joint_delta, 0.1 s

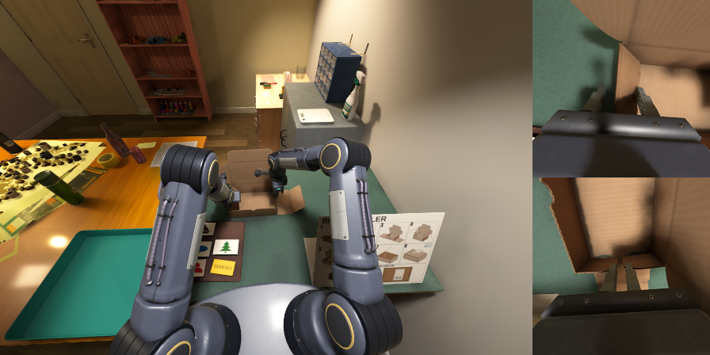R joints -6 60 4 75 -29 52 -61, 572 -111 76, 1 1 -100, 100 -2 1, 15. L joints -30 62 -30 99 -4 -2 18, 577 110 50, 50 -2 -87, -3 -100 1, 55. Torso joints 518. Base. Head -6 48. Camera 50 -8 781, 67 -7 -74, -10 -99 0

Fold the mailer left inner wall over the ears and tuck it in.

R503509498497500497499501 L500501499498500502500475 B500500500 E501500
